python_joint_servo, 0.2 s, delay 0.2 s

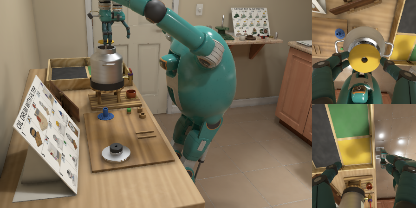R joints 111 98 -73 111 116 -104 -136, 363 -360 274, 0 -1 -100, -100 6 0, 108, tips 0 -63 145, 12 62 147, -12 62 146. L joints 133 33 -88 61 -56 100 -32, 481 -4 333, 0 1 -100, 1 -100 -1, 70, tips 0 46 145, 12 -41 146, -12 -41 146. Torso joints 474. Base. Camera 674 1483 683, -27 -87 -42, -96 28 4
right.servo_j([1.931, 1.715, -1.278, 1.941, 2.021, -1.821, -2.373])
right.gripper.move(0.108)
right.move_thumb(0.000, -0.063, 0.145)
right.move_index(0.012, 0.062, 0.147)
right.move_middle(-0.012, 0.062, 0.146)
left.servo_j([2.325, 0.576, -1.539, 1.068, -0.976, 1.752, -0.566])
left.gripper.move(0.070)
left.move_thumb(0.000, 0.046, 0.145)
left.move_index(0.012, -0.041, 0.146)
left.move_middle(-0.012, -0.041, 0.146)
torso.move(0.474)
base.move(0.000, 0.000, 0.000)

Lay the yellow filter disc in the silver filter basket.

right.move_index(0.012, 0.063, 0.146)
right.move_middle(-0.012, 0.063, 0.146)
left.servo_j([2.312, 0.585, -1.541, 1.097, -0.983, 1.732, -0.555])
left.gripper.move(0.055)
left.move_thumb(0.000, 0.036, 0.144)
left.move_index(0.012, -0.032, 0.146)
left.move_middle(-0.012, -0.033, 0.146)
